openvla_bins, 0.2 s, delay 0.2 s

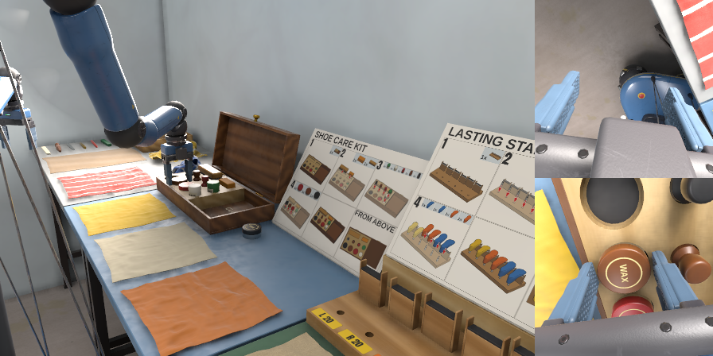R -293 4 1543, 1 95 31, 84 -17 51, 60. L -844 -113 1578, 0 95 31, 98 6 -20, 94. Base. Camera 548, 0 -95 -31

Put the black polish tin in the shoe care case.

143 125 106 128 128 128 163 128 128 128 128 128 128 255 128 128 128
